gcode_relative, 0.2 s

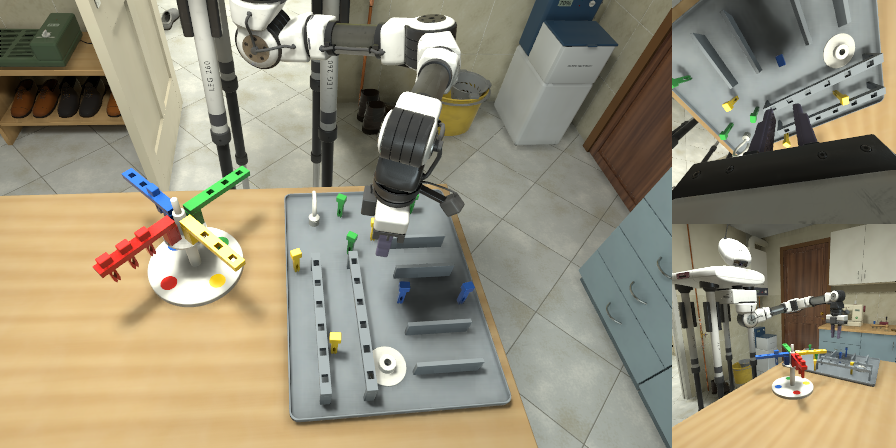R 738 190 182, 0 0 -100, 97 -24 0, 26. Base. Camera 1158 36 761, -62 11 -78, 10 99 5

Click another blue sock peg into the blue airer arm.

G91 G1 X12.2 Y33.2 Z-29.3 A-0.1 B0.1 C2.9 S25.7
